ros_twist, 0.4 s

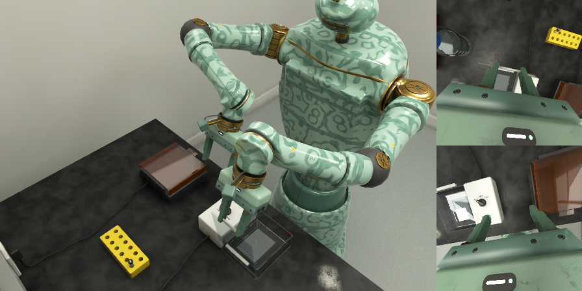R 535 -61 159, 34 0 -94, 0 -100 0, 84. L 684 140 223, 34 1 -94, 1 -100 0, 43. Camera 1048 471 922, -51 -52 -68, -72 69 0

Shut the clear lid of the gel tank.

right_twist: {linear: {x: 0.000, y: 0.000, z: 0.000}, angular: {x: 0.00, y: 0.00, z: 0.00}}
right_gripper: {position: 0.084}
left_twist: {linear: {x: -0.120, y: -0.001, z: 0.006}, angular: {x: 0.00, y: 0.00, z: 0.00}}
left_gripper: {position: 0.033}
